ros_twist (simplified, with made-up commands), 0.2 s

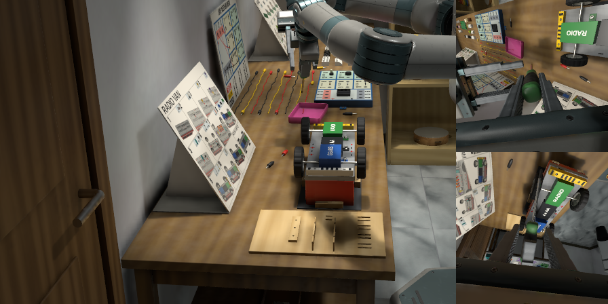R 545 -84 290, 0 66 -75, -100 0 0, 52. L 545 -44 293, 0 -71 -71, 1 71 -71, 29. Base. Camera 718 1789 760, 3 -93 -36, -100 -1 -6

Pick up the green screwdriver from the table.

right_twist: {linear: {x: 0.001, y: -0.186, z: 0.091}, angular: {x: 0.00, y: 0.00, z: 0.00}}
right_gripper: {position: 0.052}
left_twist: {linear: {x: -0.007, y: 0.031, z: 0.015}, angular: {x: 0.10, y: 0.00, z: 0.17}}
left_gripper: {position: 0.019}
cmd_vel: {linear: {x: 0.000, y: 0.000}, angular: {z: 0.00}}
